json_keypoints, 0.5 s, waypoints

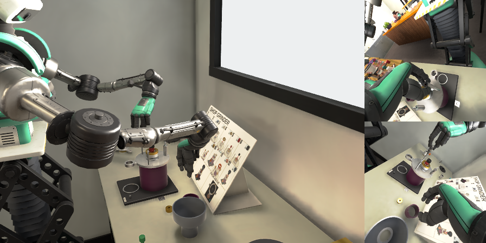R 483 -209 172, 0 0 -100, 1 100 0, 30, tips 15 24 124, 24 69 125, 6 69 125, -10 40 66, -22 39 59. L 395 49 229, 0 0 -100, 71 70 0, 8, tips 14 -35 125, 24 -58 126, 6 -58 124, -10 -43 56, -22 -42 51. Base. Camera 172 -972 651, 34 87 -35, 93 -37 -2
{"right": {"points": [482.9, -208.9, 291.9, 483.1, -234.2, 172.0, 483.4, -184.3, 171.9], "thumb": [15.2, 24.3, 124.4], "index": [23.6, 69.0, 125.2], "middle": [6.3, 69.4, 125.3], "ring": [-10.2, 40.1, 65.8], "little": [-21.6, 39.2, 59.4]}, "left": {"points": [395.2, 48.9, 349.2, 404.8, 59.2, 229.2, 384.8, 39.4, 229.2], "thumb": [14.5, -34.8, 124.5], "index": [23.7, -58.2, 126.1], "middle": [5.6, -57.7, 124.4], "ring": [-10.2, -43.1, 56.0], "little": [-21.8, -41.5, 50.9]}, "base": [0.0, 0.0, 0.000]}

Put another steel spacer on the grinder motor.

{"right": {"points": [482.8, -208.9, 292.0, 483.1, -234.0, 172.1, 483.3, -184.5, 171.9], "thumb": [15.3, 24.3, 124.4], "index": [23.5, 68.6, 125.2], "middle": [6.2, 68.8, 125.2], "ring": [-10.3, 40.0, 65.8], "little": [-21.8, 39.5, 58.7]}, "left": {"points": [395.6, 49.0, 335.9, 402.4, 56.4, 215.9, 388.2, 42.4, 215.9], "thumb": [17.2, -47.5, 120.5], "index": [21.7, -47.6, 122.4], "middle": [6.6, -54.7, 123.4], "ring": [-10.3, -43.4, 55.8], "little": [-21.4, -41.5, 50.9]}, "base": [-0.1, 0.0, 0.000]}
